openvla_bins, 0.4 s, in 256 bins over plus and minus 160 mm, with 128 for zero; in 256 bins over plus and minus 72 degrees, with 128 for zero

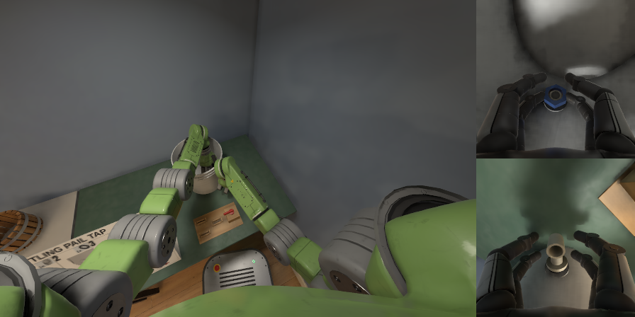R -54 126 836, -4 36 93, -44 83 -34, 54, tips 18 -34 146, 18 36 146, -18 34 147, -18 -33 146. L -131 96 852, 20 83 51, 37 -55 75, 27, tips 18 21 147, 18 -21 146, -18 -23 147, -18 23 147. Base. Camera 819, 0 -58 -82

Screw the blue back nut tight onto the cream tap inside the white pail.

132 128 125 127 130 126 108 128 128 128 128 127 128 128 127 128 128 128 128 128 128 128 128 128 128 54 128 128 128 128 128 128 128 128 128 128 128 128 128 128 128
